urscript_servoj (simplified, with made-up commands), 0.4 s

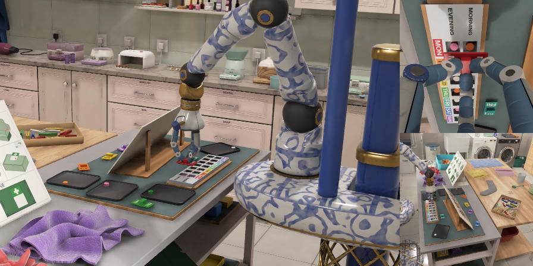R joints -77 28 -73 132 40 46 6, 378 79 83, 2 1 -100, 86 -50 1, 9, tips 0 -14 146, 11 6 146, -10 5 145. Torso joints 483. Base. Camera -315 1576 608, 39 -88 -26, -91 -41 4
servoj([-1.3413, 0.4830, -1.2809, 2.3031, 0.6915, 0.7981, 0.1069])
rq_move(239)
set_thumb([0.000, -0.014, 0.146])
set_index([0.011, 0.006, 0.146])
set_middle([-0.010, 0.005, 0.145])
set_torso([0.483])
set_base([0.000, 0.000, 0.0000])

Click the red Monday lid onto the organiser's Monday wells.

servoj([-1.2732, 0.5061, -1.1847, 2.3284, 0.7640, 0.7397, 0.0525])
rq_move(245)
set_thumb([0.000, 0.003, 0.137])
set_index([-0.009, -0.010, 0.130])
set_middle([0.010, -0.005, 0.132])
